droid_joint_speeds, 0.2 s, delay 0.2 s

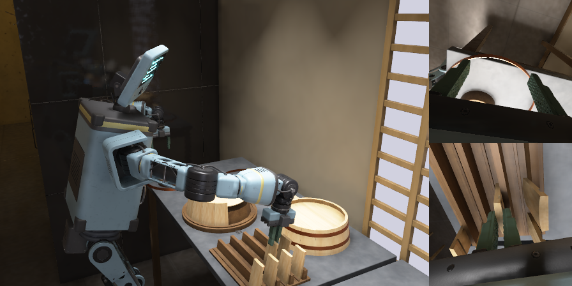R joints 113 74 -111 78 95 -87 -88, 412 -581 110, -18 0 -98, 98 1 -18, 10. L joints 104 87 -95 108 -91 84 -68, 371 500 131, 0 -2 -100, 100 2 0, 88. Torso joints 485. Base. Camera -301 -1572 884, 42 85 -32, 89 -45 -1

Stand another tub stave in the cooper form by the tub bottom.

[0.31, 0.05, 0.25, 0.04, -0.05, -0.55, 0.01, 1.00, 0.00, -0.01, 0.00, -0.01, 0.00, 0.00, 0.00, 0.20, 0.000, 0.000, 0.000, 0.00]
